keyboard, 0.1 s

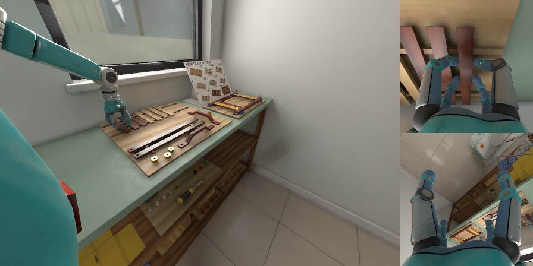R 291 -63 144, 0 100 0, -74 0 67, 126, tips 0 -73 123, 72 0 123, 0 72 123, -72 0 123. L -372 302 555, -1 100 -1, 7 0 -100, 42, tips 0 28 123, 27 0 123, 0 -27 123, -27 0 123. Base. Head 42 32. Camera 331, 0 53 85, 100 0 0

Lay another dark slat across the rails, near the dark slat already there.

L> x2 thumb 0 -2 0 index -3 0 0 middle 0 2 0 ring 2 0 0
